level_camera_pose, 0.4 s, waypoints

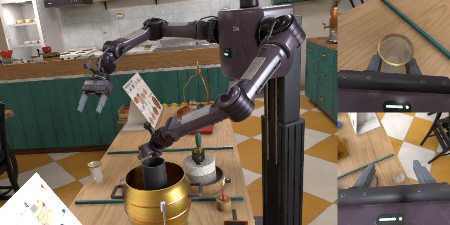R -342 340 1206, -30 71 -64, -90 0 43, 80. L -164 603 1313, -50 62 61, 78 0 63, 43. Base. Camera 651, -3 30 95, 100 10 0
R415585551470571436410500543080 L459651578450562561578500563043 B500500500

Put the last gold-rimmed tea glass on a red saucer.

R419618557459570442419500558080 L478633584441562552567500575040
